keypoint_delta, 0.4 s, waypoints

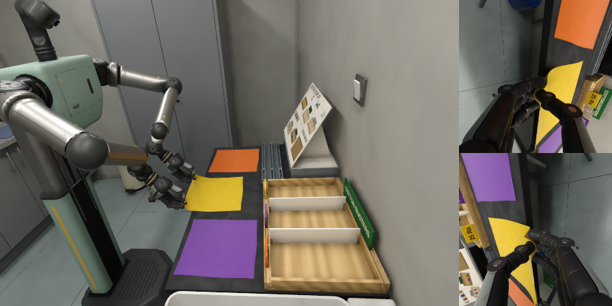R -272 656 873, 64 77 -7, -76 64 9, 0, tips 0 -9 144, 23 -3 144, 0 5 147, -23 -2 145. L -253 656 1059, 64 77 -7, 76 -64 -9, 0, tips 0 8 144, 23 5 144, 0 -6 149, -23 3 145. Base. Camera 682, -5 45 89, 99 11 0

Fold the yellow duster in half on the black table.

R476463502450538506445529506t500511495i500499499m500490496r500497499 L477463502449538506444529507t500487494i500501500m500512495r500503499 B500500500
